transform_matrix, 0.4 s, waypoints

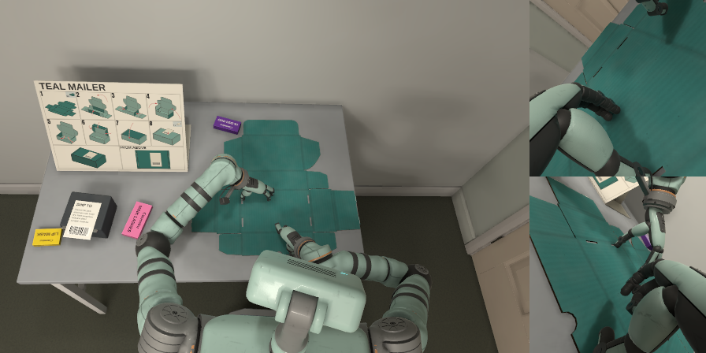R 406 -26 809, 15 9 -98, 83 52 17, 28, tips 12 12 90, 13 68 92, 5 37 62. L 552 63 793, 1 -3 -100, -9 100 -3, 70, tips 12 2 104, 17 -80 105, 2 -81 104. Base. Camera -9 98 1974, 48 -4 -88, 4 -100 7
right matrix: -0.530 0.834 0.150 0.406 0.848 0.523 0.090 -0.026 -0.003 0.175 -0.985 0.809; gripper: 0.028; thumb: 0.012 0.012 0.090; index: 0.013 0.068 0.092; middle: 0.005 0.037 0.062
left matrix: -0.996 -0.091 0.014 0.552 -0.091 0.995 -0.033 0.063 -0.011 -0.035 -0.999 0.793; gripper: 0.070; thumb: 0.012 0.002 0.104; index: 0.017 -0.080 0.105; middle: 0.002 -0.081 0.104
base: 0.000 0.000 0.000

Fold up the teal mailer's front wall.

right matrix: -0.544 0.825 0.155 0.462 0.839 0.534 0.103 -0.056 0.002 0.187 -0.982 0.819; gripper: 0.047; thumb: 0.014 -0.001 0.103; index: 0.013 0.081 0.105; middle: 0.005 0.037 0.063
left matrix: -0.996 -0.084 0.001 0.551 -0.084 0.996 -0.020 0.065 0.000 -0.020 -1.000 0.798; gripper: 0.068; thumb: 0.012 0.000 0.105; index: 0.017 -0.079 0.106; middle: 0.004 -0.080 0.106
